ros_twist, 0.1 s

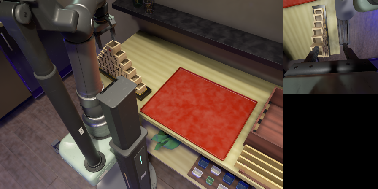R 220 -277 1132, 0 0 -100, 9 100 0, 74. Base. Camera -509 296 1795, 44 -47 -76, -78 -62 -7

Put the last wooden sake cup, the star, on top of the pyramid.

twist: {linear: {x: -0.027, y: 0.046, z: 0.009}, angular: {x: 0.00, y: 0.00, z: 0.00}}
gripper: {position: 0.074}
cmd_vel: {linear: {x: 0.000, y: 0.000}, angular: {z: 0.00}}
